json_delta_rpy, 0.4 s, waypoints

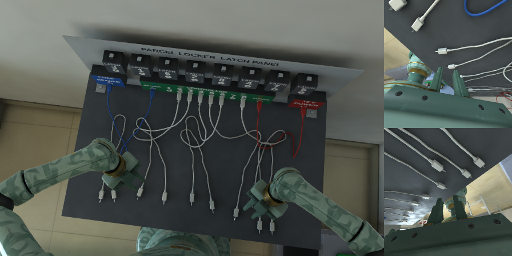R 281 -206 92, -41 33 -85, -62 -78 0, 25. L 321 164 93, -29 -43 -86, 82 -58 1, 25. Base. Camera 293 -19 1203, 20 3 -98, 13 -99 0

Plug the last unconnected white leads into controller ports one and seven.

{"right": {"position": {"x": -28.9, "y": -64.6, "z": -25.8}, "rotation": {"roll": 0.1, "pitch": 0.8, "yaw": 32.6}}, "left": {"position": {"x": -30.3, "y": 70.0, "z": -25.4}, "rotation": {"roll": 0.0, "pitch": 0.9, "yaw": -29.1}}}
